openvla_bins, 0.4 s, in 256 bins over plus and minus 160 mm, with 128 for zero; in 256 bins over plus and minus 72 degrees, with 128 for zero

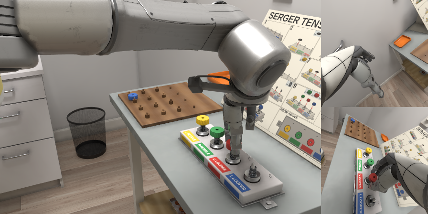R 146 71 641, 6 91 41, 16 -41 90, 31, tips 15 27 135, 25 74 136, 7 74 135, -11 43 71. L -91 -388 1197, 4 91 41, -97 13 -20, 104, tips 9 10 133, 25 -112 135, 6 -113 135, -11 -113 131. Base. Camera 1222, -4 -91 -41

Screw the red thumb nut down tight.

129 128 128 125 51 93 74 128 128 128 128 128 128 128 128 128 128 128 128 128 128 128 128 128 128 255 128 128 128 128 128 128 128 128 128 128 128 128 128 128 128
